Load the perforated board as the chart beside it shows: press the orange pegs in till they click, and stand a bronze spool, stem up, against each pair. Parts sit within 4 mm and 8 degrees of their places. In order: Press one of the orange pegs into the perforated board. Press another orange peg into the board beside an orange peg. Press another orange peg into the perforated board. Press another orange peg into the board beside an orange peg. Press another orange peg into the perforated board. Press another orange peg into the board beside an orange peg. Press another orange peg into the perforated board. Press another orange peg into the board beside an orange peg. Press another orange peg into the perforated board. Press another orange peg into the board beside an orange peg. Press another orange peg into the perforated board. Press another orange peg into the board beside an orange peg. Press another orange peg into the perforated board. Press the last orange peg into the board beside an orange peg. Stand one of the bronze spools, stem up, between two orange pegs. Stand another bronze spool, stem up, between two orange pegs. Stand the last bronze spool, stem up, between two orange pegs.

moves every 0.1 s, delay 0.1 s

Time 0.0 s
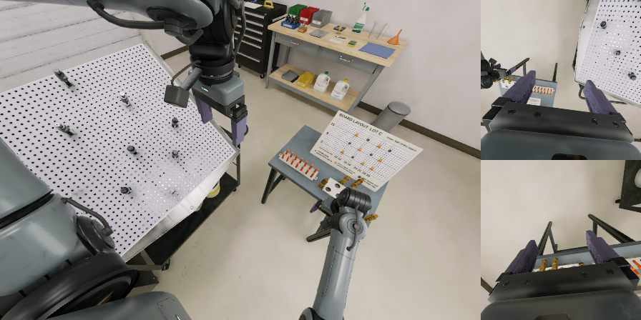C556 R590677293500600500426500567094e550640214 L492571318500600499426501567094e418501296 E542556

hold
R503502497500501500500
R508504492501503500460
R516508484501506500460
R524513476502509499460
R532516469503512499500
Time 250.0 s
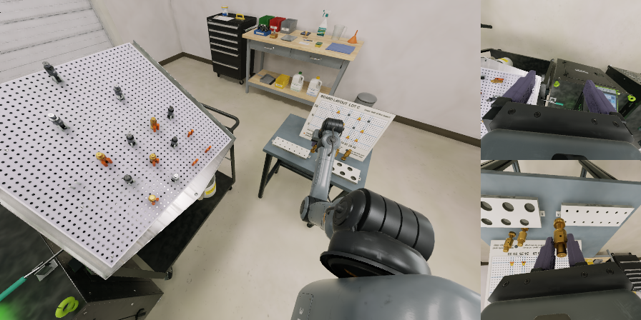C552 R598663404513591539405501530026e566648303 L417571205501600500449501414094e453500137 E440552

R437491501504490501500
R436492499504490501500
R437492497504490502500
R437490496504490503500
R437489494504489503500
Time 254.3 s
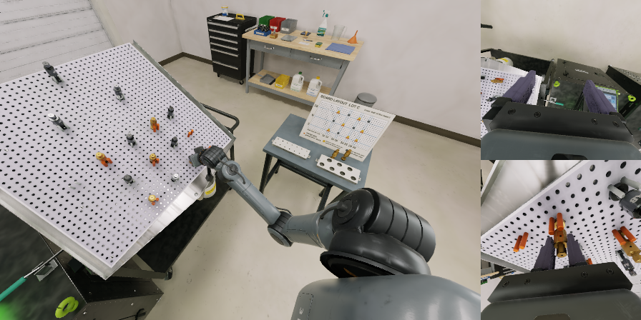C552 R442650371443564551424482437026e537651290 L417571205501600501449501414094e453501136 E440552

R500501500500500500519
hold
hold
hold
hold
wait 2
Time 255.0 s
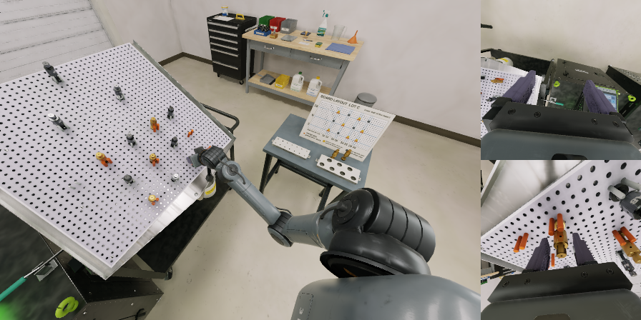C552 R442650371443564551424482437045e538651290 L417571205501600501449501414094e452501136 E440552

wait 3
R503493498
R507486496
R512480494
R517477495
R525480502499503499500
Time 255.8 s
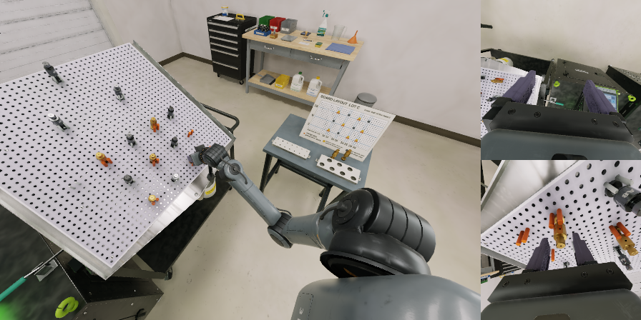C552 R446643369443564551424482437045e537652287 L417571205501600501449501414094e453501136 E440552

R533487510498506498500
R544494520497509497500
R552501526496512496500
R556507529495513495500
R558511531495513495500
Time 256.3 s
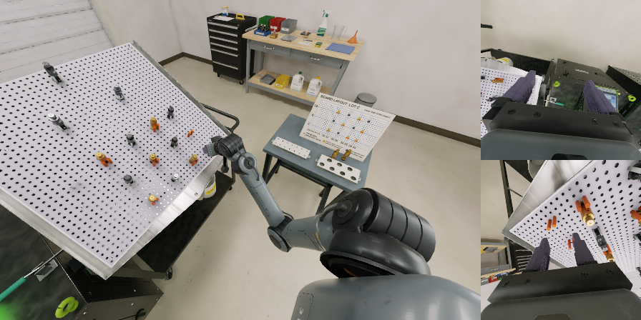C552 R472640380456570556413484453045e538652287 L417571205501600501449501414094e453501136 E440552

R558512531495513495500
R558513530495513495500
R558513528496513495500
R559513526496512495500
R560513525495512496500
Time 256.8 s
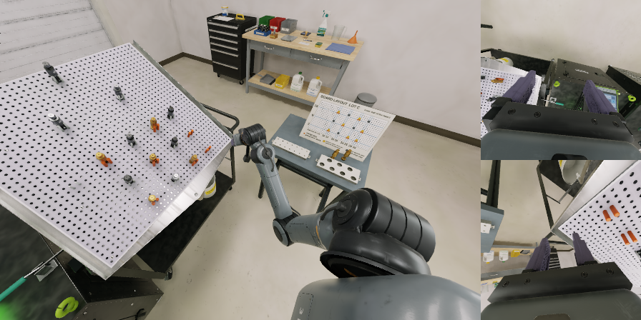C552 R501646394475578558404488474045e544652292 L417571205501600501449501414094e452501136 E440552

R560512524495512496500
R561511523496512496500
R562510521496512496500
R562509518496512496500
R563508517496511497500
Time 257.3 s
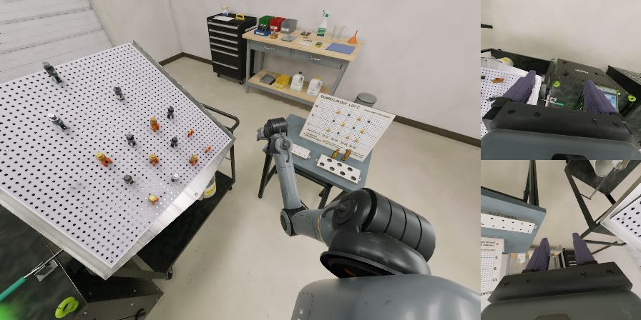C552 R535652406493584554400493497045e552650299 L417571204501600501449501414094e452501136 E440552

R563508515496511497500
R563507514496511497500
R564506512495511498500
R564504510496510499500
R563504507496510499500
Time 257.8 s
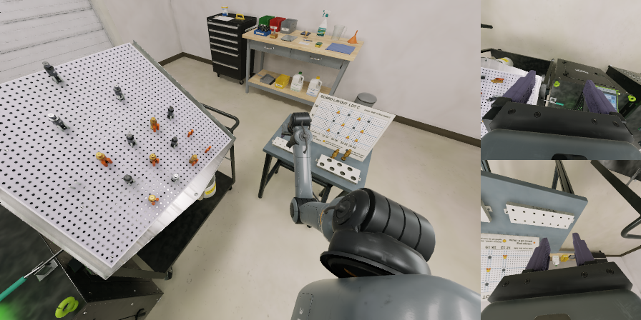C552 R571656414507588546402498518045e561646308 L417571205501600501449501414094e453501136 E440552

R564505505496510499500
R564504504496510499500
R564504502496510500500
R564504499497510501500
R564505496497510501500
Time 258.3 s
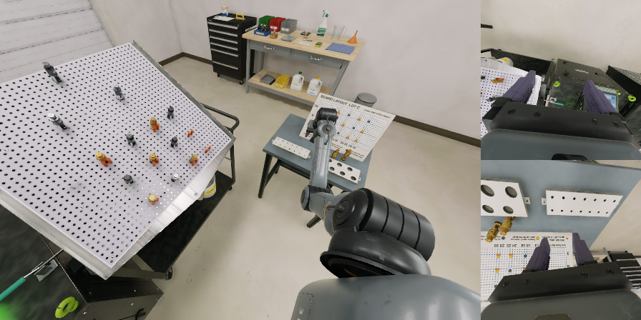C552 R606659416514592537407500536045e573640316 L417571205501600501449501414094e452501136 E440552

R563508494497510501500
R560510492498510501500
R553514490498509501500
R545518489498508500500
R532522491499506500500
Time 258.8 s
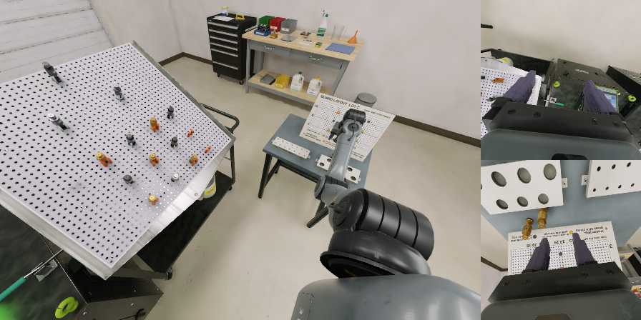C552 R638665412518594530415499552045e585633319 L417571205501600501449501414094e452501136 E440552

R520522494499504500500
R508519496
R502513499
R500507500
hold
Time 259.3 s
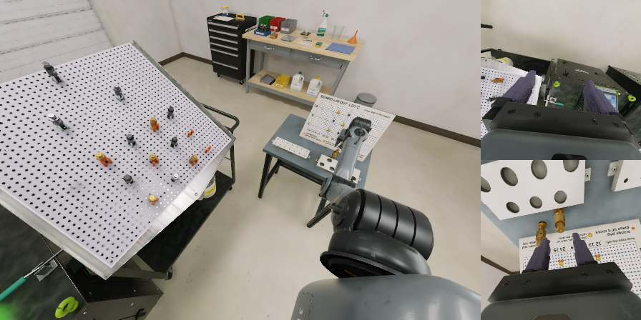C552 R646674409519594528417500556045e587633318 L417571205501600501449501414094e452501136 E440552

hold
hold
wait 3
R500508500
R499517501
R499523501
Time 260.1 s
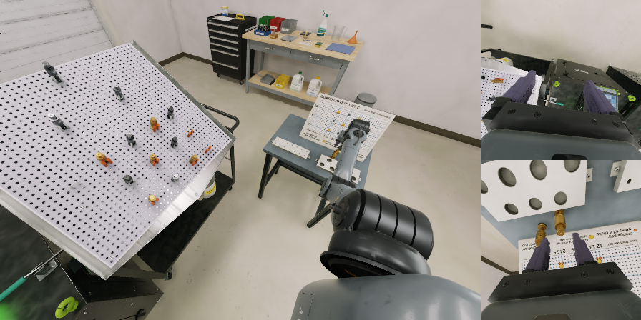C552 R646679409519594528417500556045e587633318 L417571204501600501449501414094e453501136 E440552

R500524500
R500520500
R500515500501500500460
R500509500501500500460
R500506500500500500460
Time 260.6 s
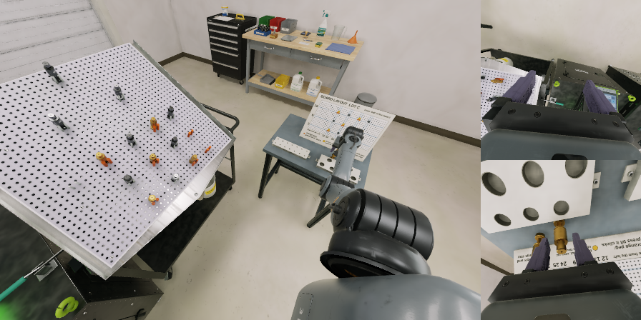C552 R646688409519594529417500556045e586634318 L417571205501600501449501414094e453501136 E440552

hold
hold
R500499500500500500470
hold
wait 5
R500492500
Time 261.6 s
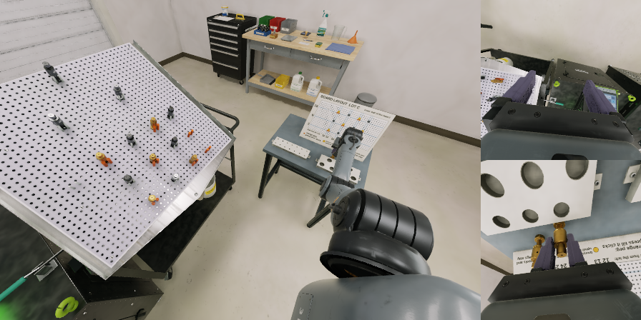C552 R646688410519594528417500556026e586633318 L417571205501600501449501414094e453501136 E440552

R500485500
R499483501
R496484502
R486486505500497499500
R475488509500495499500
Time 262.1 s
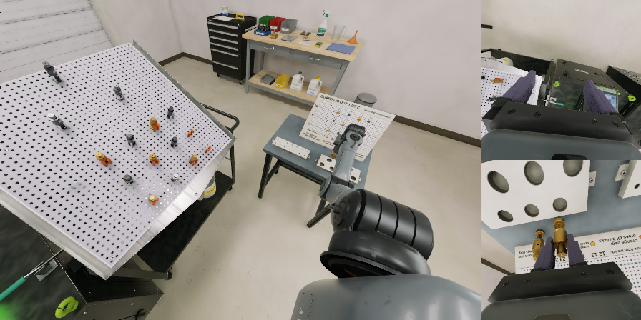C552 R644681410519594528417500556026e585634318 L417571205501600501449501414094e453501136 E440552

R461488512500492499500
R451485514500490499500
R445482514500489499500
R441480514501488499500
R439479512502488500500
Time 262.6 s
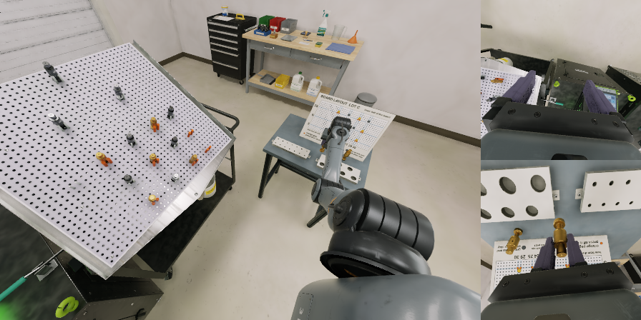C552 R616672418516593532408502538026e576638317 L417571205501600500449501414094e453500137 E440552

R439480509502488500500
R439479506503487500500
R438478504504487501500
R438478502504487502500
R438478500504486502500
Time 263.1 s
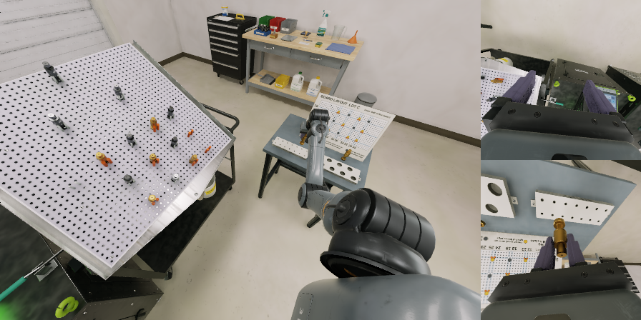C552 R585662421508591540402500518026e562642315 L417571204501600500449501414094e453500136 E440552

R438479498504486502500
R437479497504486502500
R437479496505486502500
R437479495505485503500
R437479493505484503500
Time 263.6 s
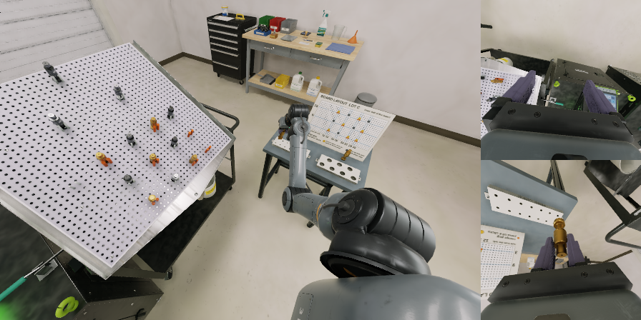C552 R551650419493588547400497491026e546643313 L417571205501600500449501414094e453500137 E440552

R437479493506485504500
R437480493506485504500
R437480493505484503500
R437479493506484503500
R437479492506485504500
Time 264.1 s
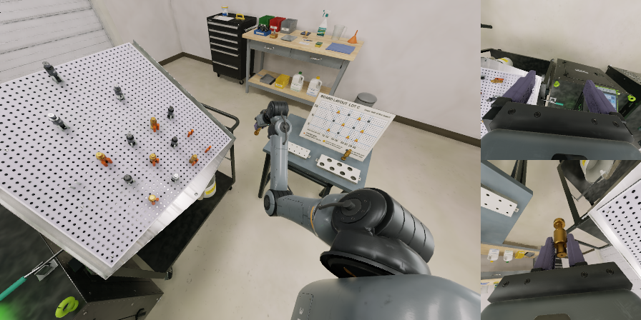C552 R512638415471581551409493459026e529641310 L417571205501600501449501414094e453500137 E440552

R437479491506485504500
R437479491506485504500
R437478491506485504500
R438478489507486503500
R438479488507486503500
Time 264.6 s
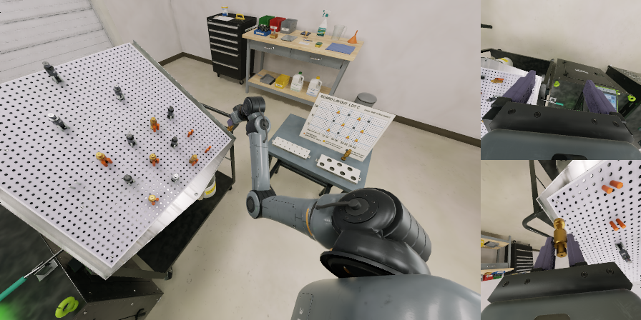C552 R477626409452573549425494434026e514635307 L417571205501600501449501414094e453500136 E440552

R439481488506486503500
R439484489506487504500
R442489490506488504500
R450498493505490503500e493493502
R459506497504493502500e500496505
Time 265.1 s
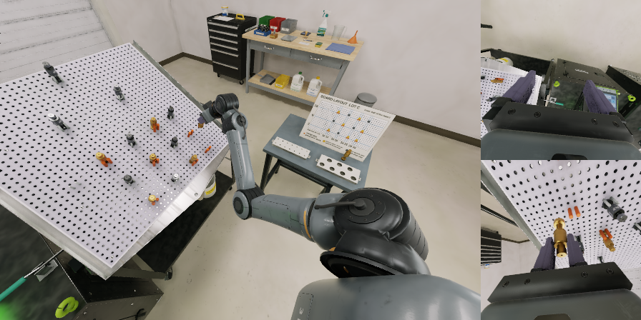C552 R445620404437564543443499418026e505629306 L416571204501600500449501414094e453501136 E440552

R472514502502496501500e502499504
R481518505e503501503
R490517505
R496511504
R499506503
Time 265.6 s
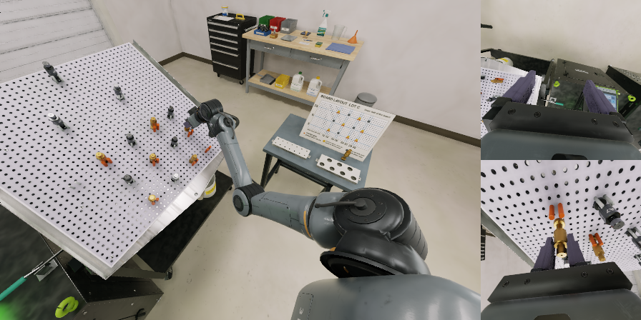C552 R435627405435563542446500416026e506629308 L417570205501600501449501414094e453500136 E440552

hold
hold
hold
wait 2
R500499500501500501500
hold
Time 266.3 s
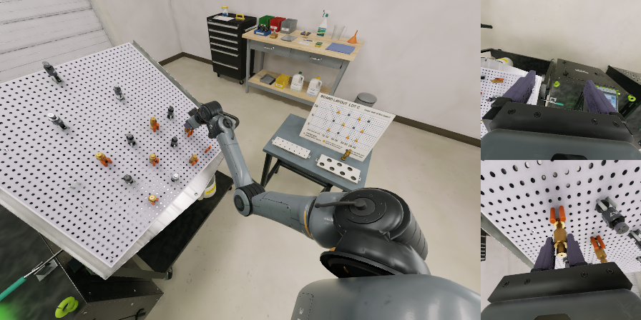C552 R435628406435563542445500416026e507629308 L417570205501600501449501414094e453500136 E440552

hold
hold
R498505502
R497510502
R497511501501500501500
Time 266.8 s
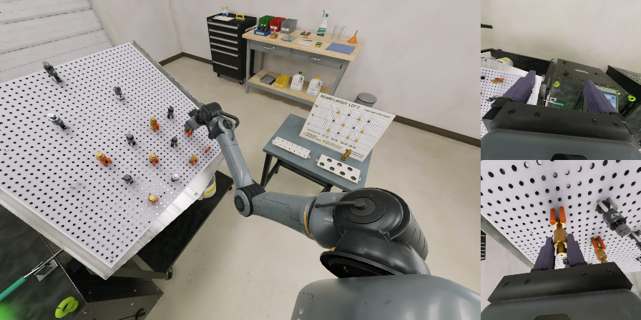C552 R434631406435563542446500416026e507629308 L417571205501600501449501414094e453501136 E440552

R499508501
R500506500
R500503500
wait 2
R500501500500500500519
hold
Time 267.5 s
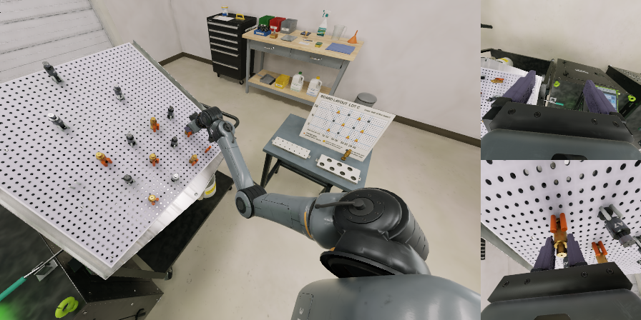C552 R434634406434562543446500416026e508631307 L417571205501600501449501414094e453501136 E440552

hold
hold
hold
hold
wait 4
R503494498
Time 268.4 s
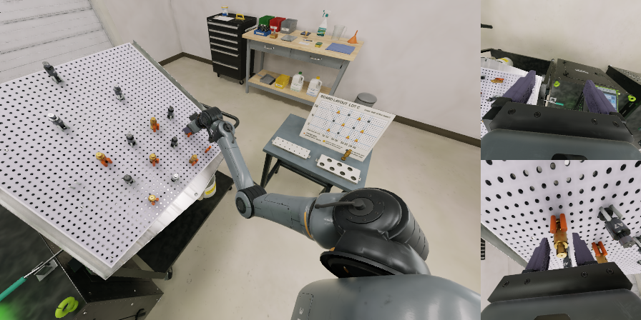C552 R434634406434562543446500416045e508631307 L417570205501600501449501414094e453501136 E440552

R507487496
R511481495
R515479495499501499500
R524483500498503499500
R533489506498505499500
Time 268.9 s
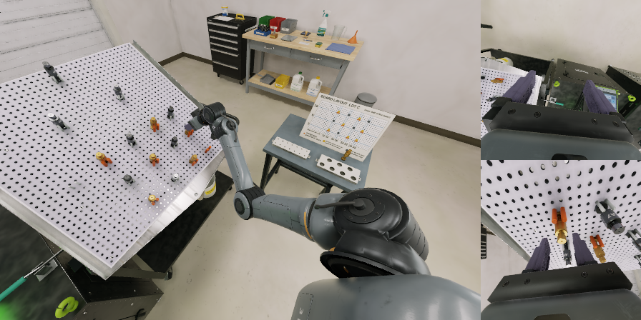C552 R440625404435563543444500417045e506630306 L417570205501600501449501414094e453500136 E440552

R545497513497508499500
R554504519495511498500
R558509521494512497500
R559513521494512497500
R560516519494512497500
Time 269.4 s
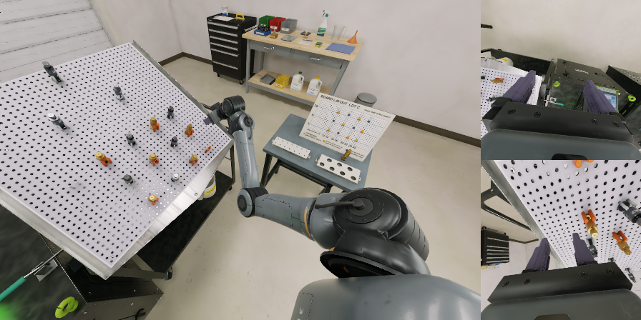C552 R467626413446568549430496429045e512633309 L417570205501600501449501414094e453501136 E440552

R560517518495512498500
R560516518495512498500
R560517516494512497500
R561517514494512497500
R561517513495512498500
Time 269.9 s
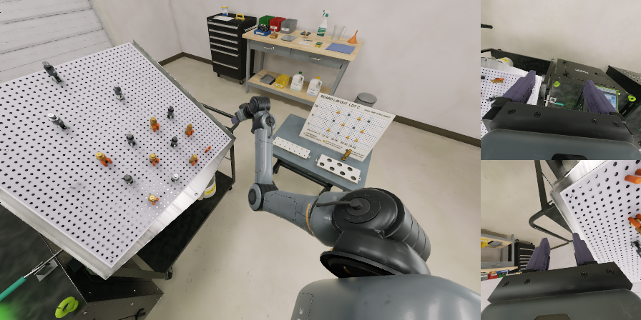C552 R501636422460576552416492447045e523636314 L417570205501600501449501414094e453501136 E440552

R562516512495513498500
R562516510495513497500
R562515508495512497500
R562514507495512498500
R563513506495512498500
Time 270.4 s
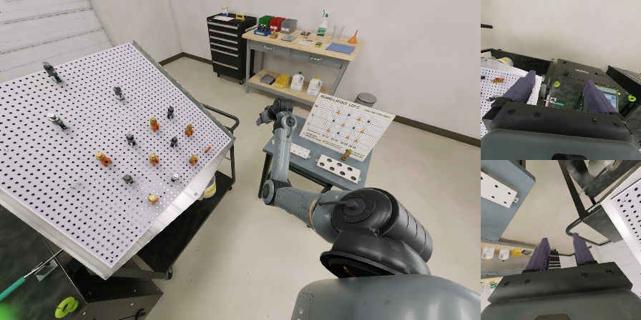C552 R535645427476582552405491469045e537637319 L417570205501600501449501414094e453501136 E440552

R563512504496512498500
R564511502496512498500
R563511500495512498500
R564509499496512498500
R564508498496512499500
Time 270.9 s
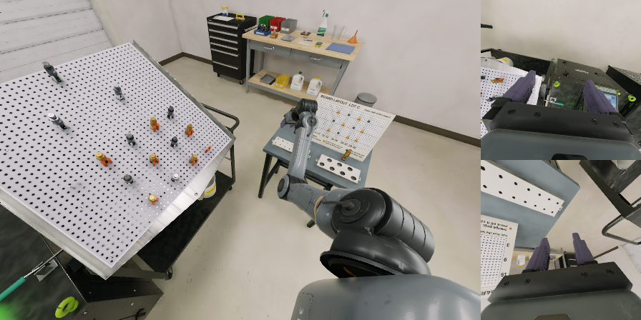C552 R574651429491587548400493494045e552637323 L417570205501600501449501414094e453501136 E440552

R564508497496513499500
R563507496496513498500
R563506493497512498500
R563505492497512499500
R563505490497513499500
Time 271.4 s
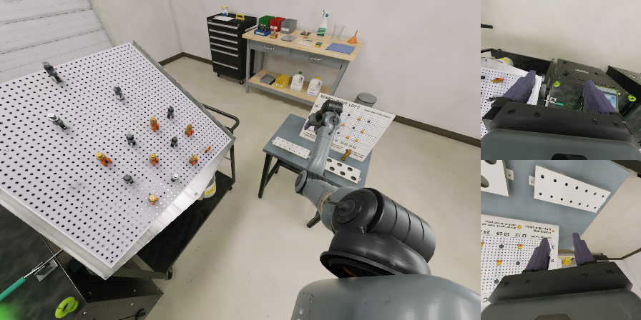C552 R606655426502590543401495516045e569633325 L417570205501600501449501414094e453501136 E440552

R563505489497513499500
R562507486496512499500
R561508485496512499500
R560510482497513499500
R557514480497513499500
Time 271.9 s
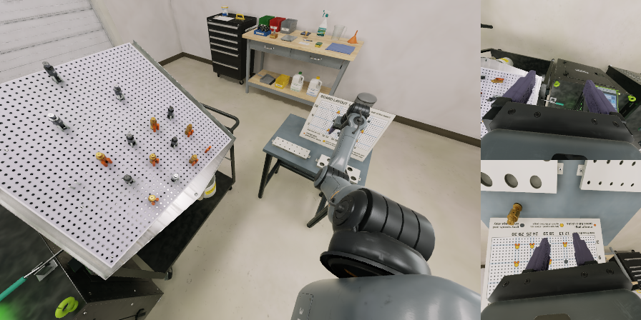C552 R640659419512593535408497539045e587627325 L417570205501600501449501414094e453501136 E440552

R549518480497512499500
R541520481498510499500
R528523485499507499500
R517523490499505500500
R507519495
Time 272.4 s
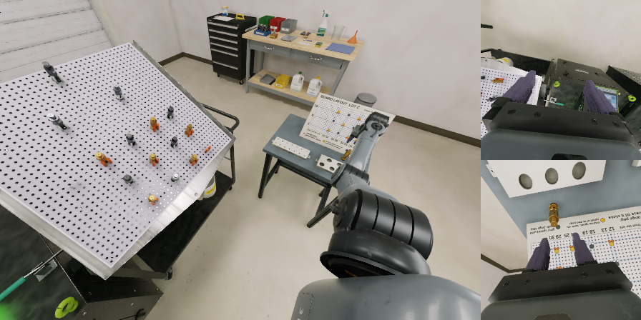C552 R663671409519594528417500556045e596623323 L417570204501600501449501414094e452501136 E440552

R502512499500501499500
hold
R499502500
R500500500
hold
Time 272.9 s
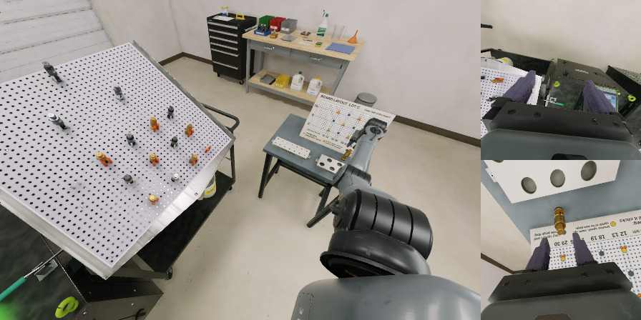C552 R664674408520594528418500557045e596623323 L417570205501600501449501414094e453500136 E440552

hold
hold
hold
R500508501
R500517502
R500522501
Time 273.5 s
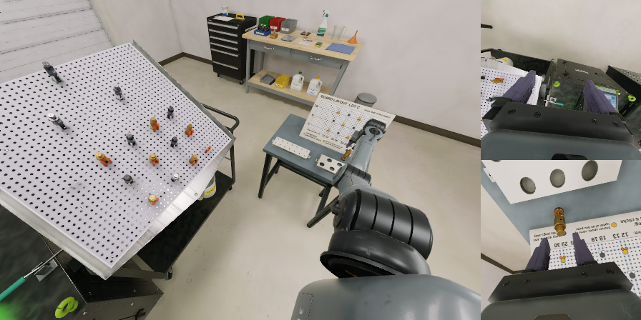C552 R664678409520594528418500557045e596623323 L417571205501600501449501414094e453501136 E440552

R500524500
R500521500
R500516500500500500460
R500509501500500500460
R500504500501500500460
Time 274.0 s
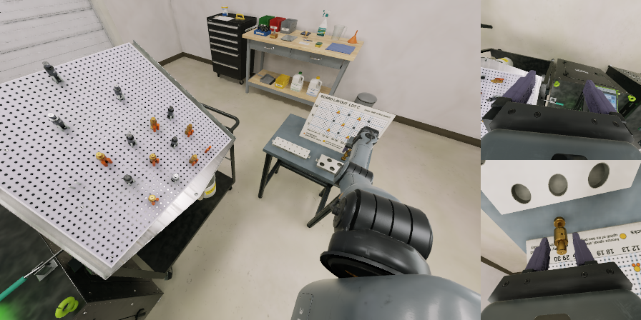C552 R664687409519594528418500557045e597621324 L417570205501600501449501414094e453501136 E440552

R500502500
R500502499500500500468
R500501500
hold
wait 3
R500495500
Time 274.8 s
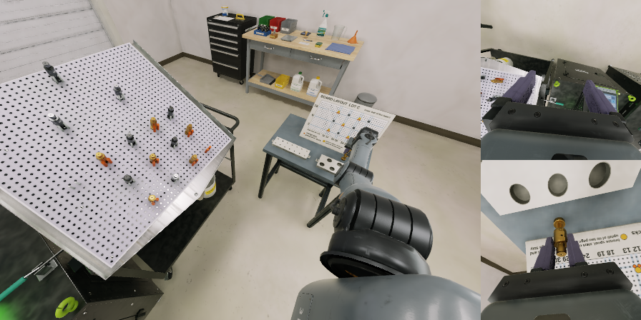C552 R664688409520594528418500557026e597621324 L417571205501600501449501414094e453501136 E440552

R500488500
R499478501
R496473504500499500500
R486472509500497500500
R475473515501496501500
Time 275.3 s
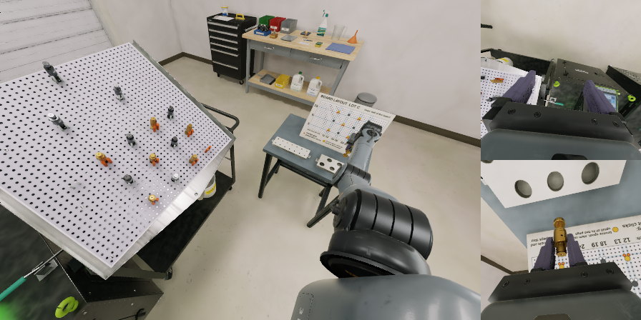C552 R661677410519594528416500555026e595623323 L417570205501600501449501414094e453500136 E440552

R460477519502495501500
R449481520502493501500
R442486518502492501500
R439489516503493501500
R438492513503493501500
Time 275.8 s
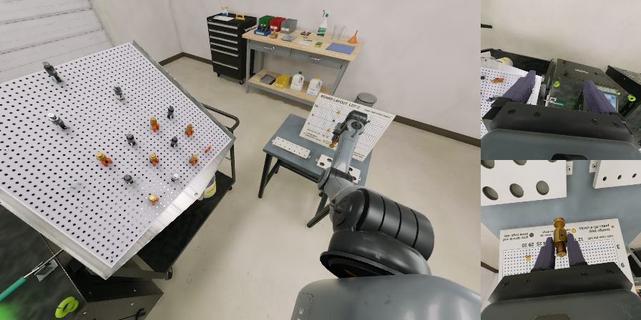C552 R633667420514593534411497545026e581631324 L417570205501600500449501414094e453500137 E440552

R437494510503492501500
R437494508503492501500
R436493506503493501500
R436493504503493502500
R436492502504492502500
